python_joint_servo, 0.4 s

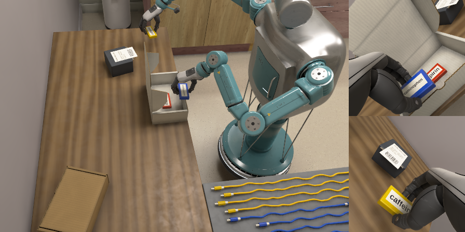R joints 89 79 -74 96 78 -53 14, 574 -456 889, 4 0 -100, 99 9 4, 37, tips 15 18 124, 21 70 125, 4 71 125. L joints 76 11 -57 106 31 -101 53, 552 -4 906, 5 -1 -100, -97 24 -5, 37, tips 16 -19 124, 21 -71 125, 5 -71 126. Torso joints 188. Base. Camera 948 870 1940, -24 -57 -79, -95 32 6
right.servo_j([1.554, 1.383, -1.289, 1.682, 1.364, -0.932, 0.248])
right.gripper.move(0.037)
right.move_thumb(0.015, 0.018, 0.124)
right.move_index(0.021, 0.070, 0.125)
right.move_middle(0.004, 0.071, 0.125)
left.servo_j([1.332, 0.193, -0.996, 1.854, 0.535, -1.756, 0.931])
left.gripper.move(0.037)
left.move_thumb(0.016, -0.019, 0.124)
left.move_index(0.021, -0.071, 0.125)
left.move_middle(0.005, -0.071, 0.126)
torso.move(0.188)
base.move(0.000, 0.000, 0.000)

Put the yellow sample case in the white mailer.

right.servo_j([1.540, 1.423, -1.277, 2.128, 1.070, -0.996, 0.729])
right.gripper.move(0.022)
right.move_thumb(0.016, 0.031, 0.122)
right.move_index(0.020, 0.062, 0.124)
right.move_middle(0.004, 0.066, 0.124)
left.servo_j([1.475, -0.004, -1.087, 1.409, 0.562, -1.612, 0.957])
left.gripper.move(0.022)
left.move_thumb(0.016, -0.031, 0.122)
left.move_index(0.021, -0.063, 0.124)
left.move_middle(0.005, -0.067, 0.125)
